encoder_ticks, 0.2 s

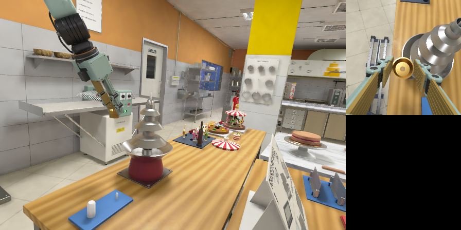R joints -34 18 135 90 17 60, 511 448 1186, 20 49 -85, 93 -37 0, 52. Torso joints 239. Camera 954 -295 1344, -22 95 -20, 97 24 9
1659,2255,3578,3072,2244,2732,52,239

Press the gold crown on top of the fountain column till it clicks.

1664,2227,3541,2878,2257,2931,41,240
